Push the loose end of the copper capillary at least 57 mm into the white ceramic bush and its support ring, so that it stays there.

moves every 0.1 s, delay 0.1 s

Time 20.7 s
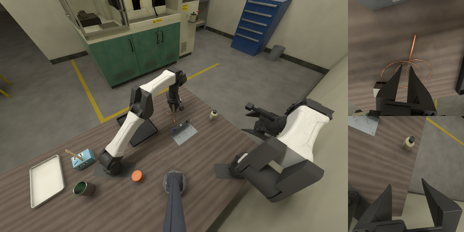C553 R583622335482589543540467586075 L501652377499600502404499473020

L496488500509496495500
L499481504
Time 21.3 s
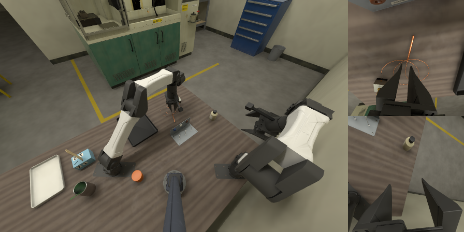C553 R583622335482589543540467586075 L500650376502600507404505471020

hold
hold
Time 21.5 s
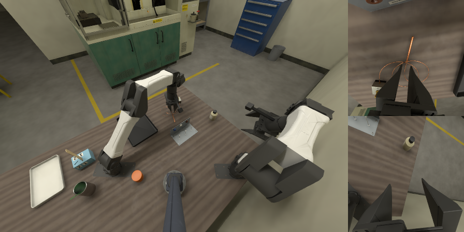C553 R583622335482589543540467586075 L500651376502600507404504471020

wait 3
L499496504502499497500
L498499505501500495500
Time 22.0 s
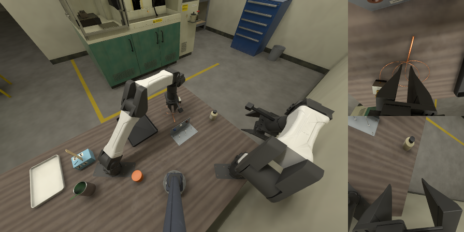C553 R583622335482589543540467586075 L500651376503600508405505471020

L497501504501500494500
L497500504500500494500
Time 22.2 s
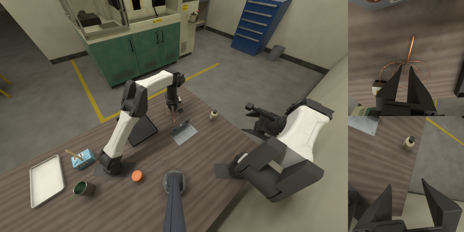C553 R583622335482589543540467586075 L500652376503600507405505470020

L498496504
L500493504
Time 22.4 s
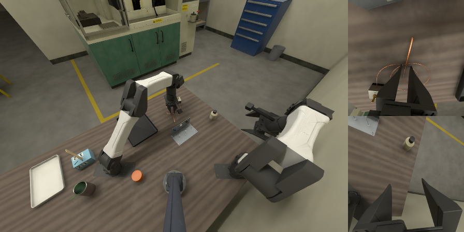C553 R583622335482589543540467586075 L498655376504600505405505470020

hold
hold
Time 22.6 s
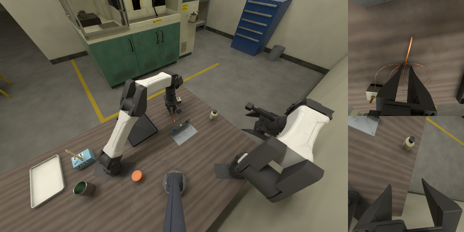C553 R583622335482589543540467586075 L498655376505600505405506470020

hold
hold
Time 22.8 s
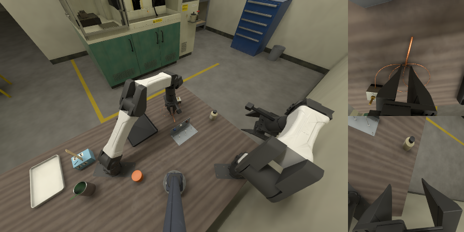C553 R583622335482589543540467586075 L498655376505600505405507470020

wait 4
L504492502503500497500
L507494501503499497500
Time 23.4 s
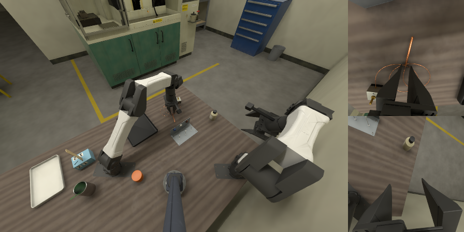C553 R583622335482589543540467586075 L498655376506600505405507470020

L507495500
L507496500
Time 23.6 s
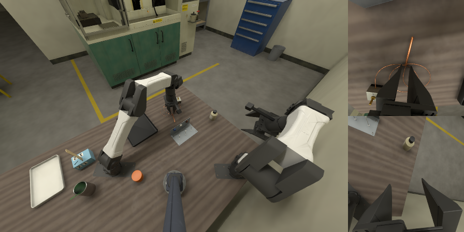C553 R583622335482589543540467586075 L499655376506600505405507470020

L505498500
L504500500501499498500
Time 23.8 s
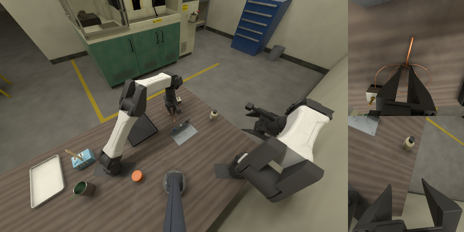C553 R583622335482589543540467586075 L499656375506600506405507470020

L504500500
hold
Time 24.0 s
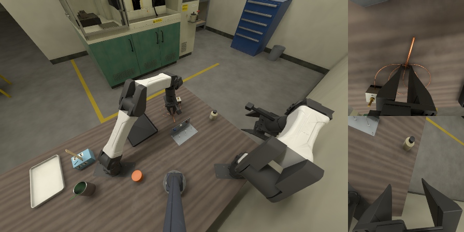C553 R583622335482589543540467586075 L499656375506600506405508470020

L504499500501499498494
hold
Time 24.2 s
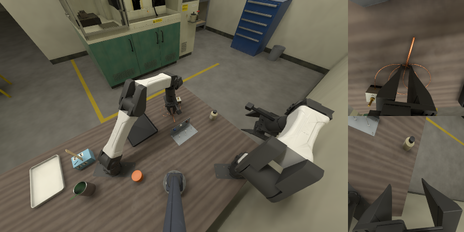C553 R583622335482589543540467586075 L499656375506600506405508470020

L503498500501499499495
hold
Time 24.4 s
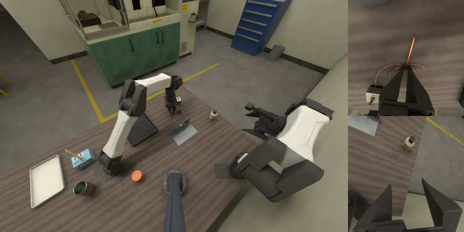C553 R583622335482589543540467586075 L500656376507600506405508470008

L502498499501499499497
hold
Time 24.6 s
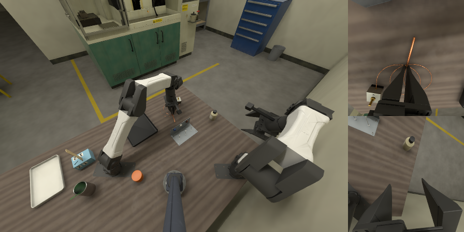C553 R583622335482589543540467586075 L500656376507600506405508470004

hold
hold
L504483499501491499497
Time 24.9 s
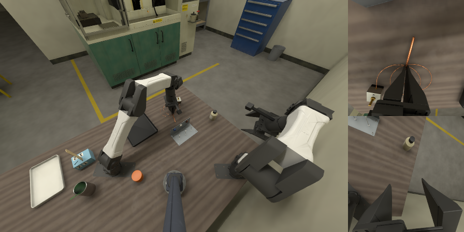C553 R583622335482589543540467586075 L500656376507600506405509470004

L505470498501483499500
L503463491500475499500
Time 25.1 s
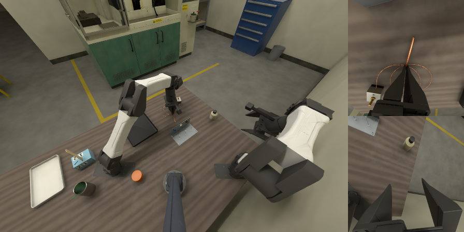C553 R583622335482589543540467586075 L500656376507600506405509469004

L501460483500471500504
L499461479501472499500
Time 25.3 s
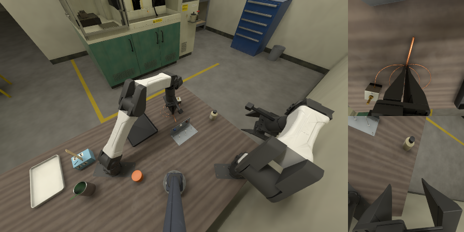C553 R583622335482589543540467586075 L500655375506600505408507461004

L497468474501474499500
L496479474500479500500
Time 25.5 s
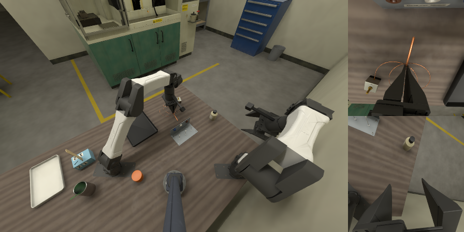C553 R583622335482589543540467586075 L500648372506600507415509447004

L497488477499484500500
L499493483500489500500
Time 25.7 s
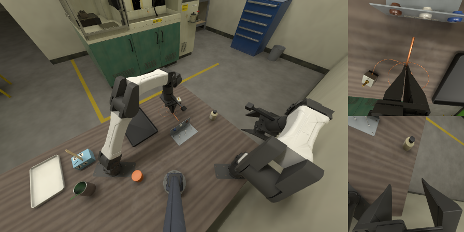C553 R583622335482589543540467586075 L499645369506600507419508441004

L502494488
L503493493
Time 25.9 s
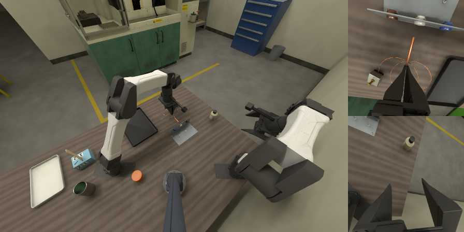C553 R583622335482589543540467586075 L498645365504600505423506437004

hold
hold
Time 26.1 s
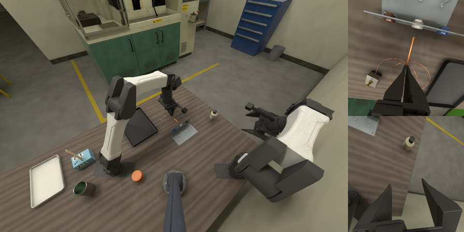C553 R583622335482589543540467586075 L498646364504600504424505435004

hold
hold
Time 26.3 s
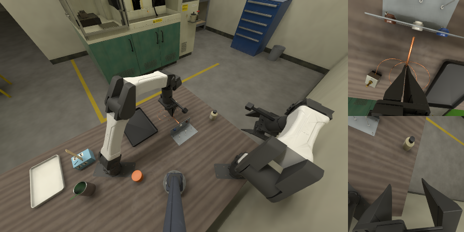C553 R583622335482589543540467586075 L499646364504600505425506434004

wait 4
L504492497501500498500
L506492494500500496500
L506491492
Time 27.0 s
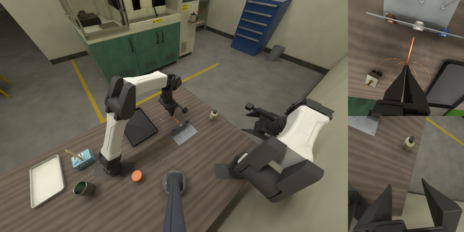C553 R583622335482589543540467586075 L499646364504600505425506434004

L506491491
L506491492
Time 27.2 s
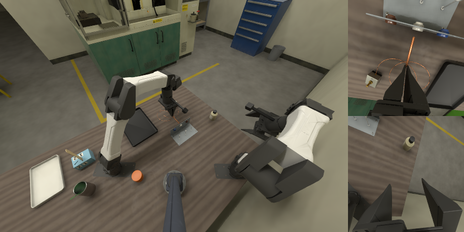C553 R583622335482589543540467586075 L499646363505600504425506434004

hold
hold
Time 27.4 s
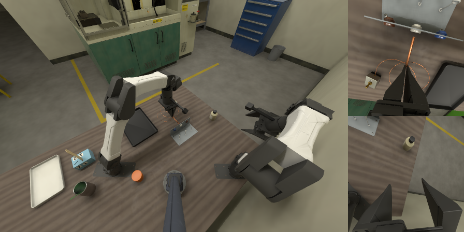C553 R583622335482589543540467586075 L499646362505600503425506434004

hold
hold
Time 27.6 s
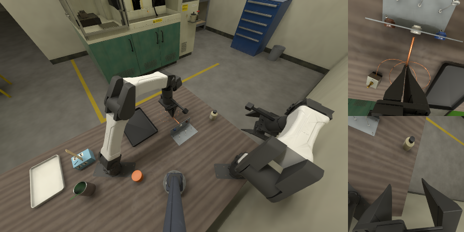C553 R583622335482589543540467586075 L499646362505600503425506434004

hold
hold
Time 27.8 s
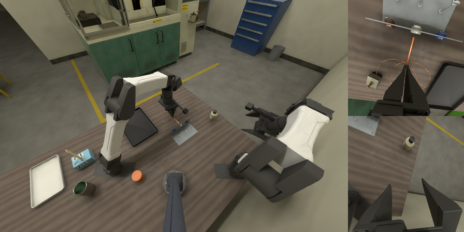C553 R583622335482589543540467586075 L499646362505600503425506434004

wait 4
L505491496501499497500
L507490494501498497500
L509490492
L511491490
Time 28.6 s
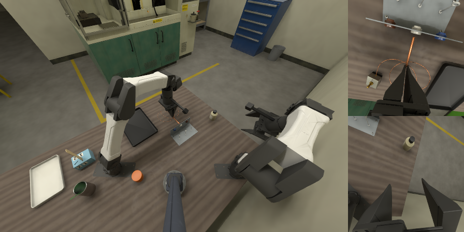C553 R583622335482589543540467586075 L500646362505600503426506434004

L513491487
L514491485501499497500
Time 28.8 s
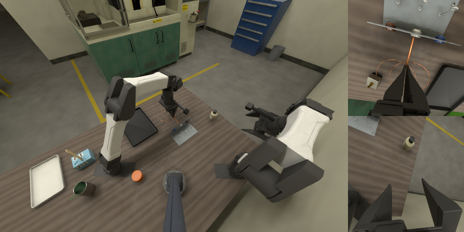C553 R583622335482589543540467586075 L501645361505600503426506434004

L515491483
L515491482
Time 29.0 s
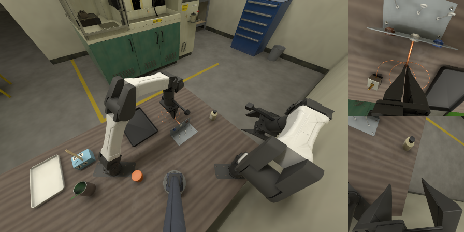C553 R583622335482589543540467586075 L502646359505600503426506434004

L514491483501499496500
L512491484
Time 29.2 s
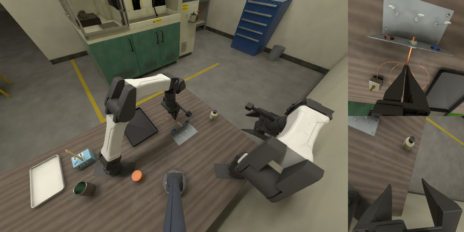C553 R583622335482589543540467586075 L504645357505600503425506434004

L511491486
L510491488501499497500
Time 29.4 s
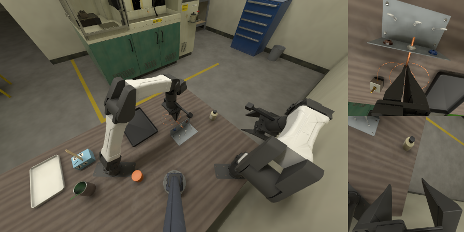C553 R583622335482589543540467586075 L505645355506600503425506434004

L509491491501500497500
L508492493
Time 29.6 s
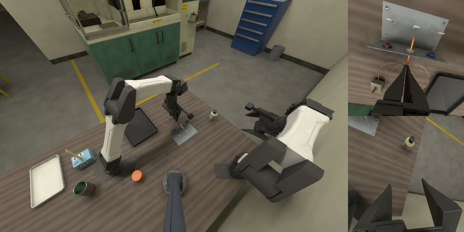C553 R583622335482589543540467586075 L506645353506600503425506434004

hold
L505492496
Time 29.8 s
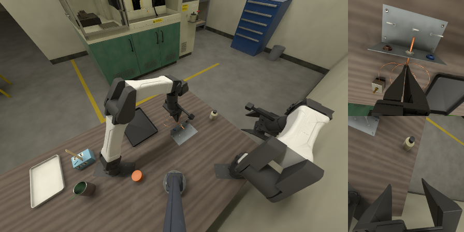C553 R583622335482589543540467586075 L507645352506600503425506434004

hold
hold
